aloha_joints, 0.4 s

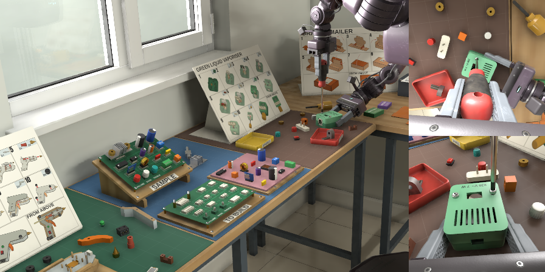R joints 61 46 -120 84 12 25 -124, 455 -69 758, 20 87 -45, 97 -23 -1, 66. L joints 117 -6 -129 83 -51 32 3, 490 -44 947, -1 0 -100, 3 -100 0, 31. Torso joints 742. Base. Camera -827 1508 1478, 75 -56 -36, -62 -78 -6
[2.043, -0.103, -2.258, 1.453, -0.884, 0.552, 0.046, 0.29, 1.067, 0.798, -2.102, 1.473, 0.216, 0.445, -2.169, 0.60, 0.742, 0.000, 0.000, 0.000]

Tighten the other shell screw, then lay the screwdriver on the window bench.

[2.040, -0.109, -2.259, 1.452, -0.878, 0.545, -0.840, 0.20, 1.066, 0.799, -2.102, 1.474, 0.219, 0.446, -2.174, 0.51, 0.741, 0.000, 0.000, 0.000]
